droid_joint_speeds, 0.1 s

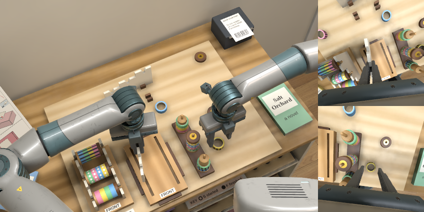R joints 86 39 -95 131 -98 86 -88, 447 -151 64, 0 -1 -100, -1 -100 1, 54. L joints 92 31 -95 116 93 -86 70, 508 98 111, -4 1 -100, -27 -96 0, 8. Torso joints 667. Base. Camera -10 209 1279, 47 -17 -87, -42 -90 -5

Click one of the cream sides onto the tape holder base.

[0.00, 0.00, 0.00, 0.00, 0.00, 0.00, 0.00, 0.58, -0.06, 0.13, -0.02, 0.30, -0.06, 0.06, 0.77, 1.00, 0.000, 0.000, 0.000, 0.00]
